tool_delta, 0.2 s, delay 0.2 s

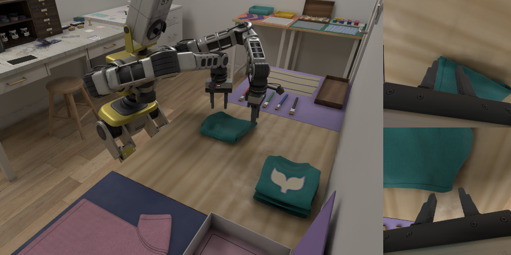R 125 602 1068, 7 100 -1, -98 7 16, 45. L 270 616 993, 3 100 -2, -45 0 -89, 35. Base. Camera 660, 0 56 83, 100 -1 0

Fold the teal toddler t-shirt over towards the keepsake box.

R500502515502503529500 L498500516500500497500 B500500500
